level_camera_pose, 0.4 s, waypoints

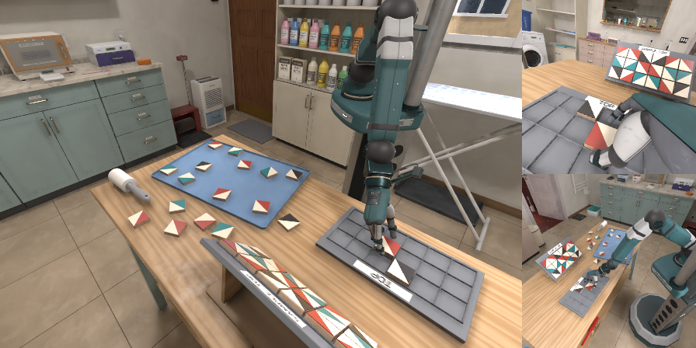R 320 517 425, 36 86 -36, -71 0 -71, 38, tips 15 10 124, 15 83 125, 6 44 66. Base. Camera 554, 0 58 82, 100 1 0
R580629356536586464429500429038t500500500i500500500m500500500 B500500500

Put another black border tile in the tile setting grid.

R579627357536586464429500429040t500499500i500501500m500499507
